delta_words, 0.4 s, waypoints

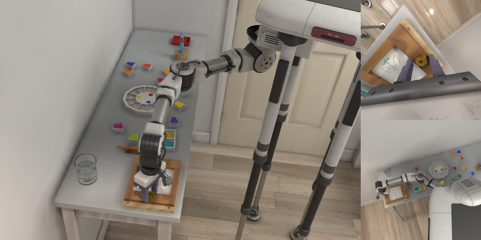R -46 1051 904, -1 100 0, -56 0 -83, 41. Base. Camera 1099, 3 63 78, 100 -5 0

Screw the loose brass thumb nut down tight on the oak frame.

R near 1 ccw 50 B500500500
